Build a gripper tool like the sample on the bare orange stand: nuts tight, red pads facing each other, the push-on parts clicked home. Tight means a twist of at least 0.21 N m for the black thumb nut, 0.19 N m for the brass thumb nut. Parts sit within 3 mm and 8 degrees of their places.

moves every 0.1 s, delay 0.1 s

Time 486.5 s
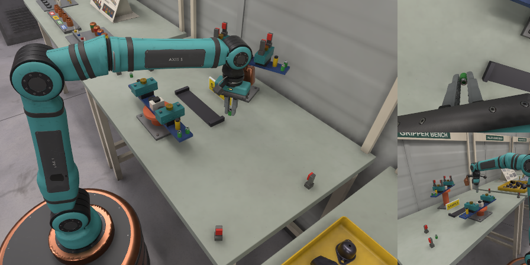C542 R525667462500600499410500543014

R434476543
R433480543
R432482544
R432484544
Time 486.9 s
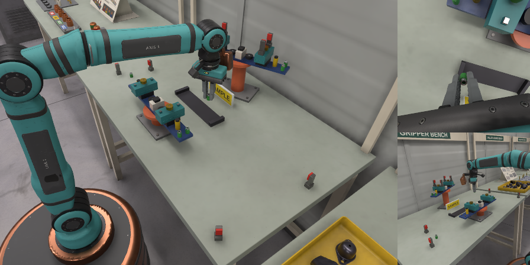C542 R506660475500600499410501543014

R432486544
R432488544
R432490544
R431492544
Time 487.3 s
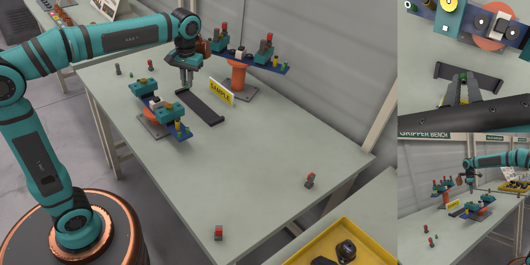C542 R483656490500600499410501543014

R431494545
R431495545
R431497545
R432498544
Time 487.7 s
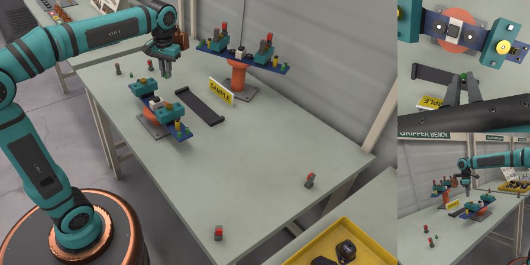C542 R466655502500600499410501543014

R432500544
R434503543
R439508540
R453519530
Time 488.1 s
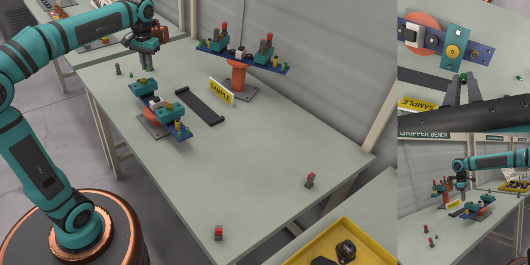C542 R446655515500600499410501543014

R469530519
R484538510
R493540504
R497533501
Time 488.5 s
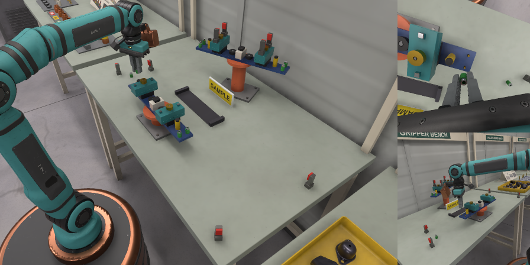C542 R436663521500600499410500543014

R498524499
R499513499
hold
hold
